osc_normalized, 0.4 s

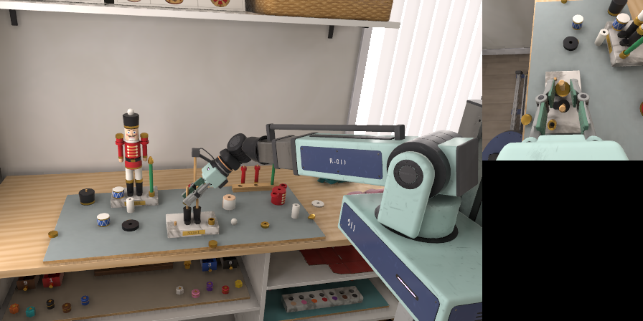R 471 -479 124, 71 0 -70, 0 -100 1, 27. Base. Camera 585 594 705, -23 -89 -38, -97 23 6

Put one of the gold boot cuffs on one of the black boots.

[0.000, -0.001, -0.049, 0.000, 0.000, 0.000, 0.99, 0.000, 0.000, 0.000]
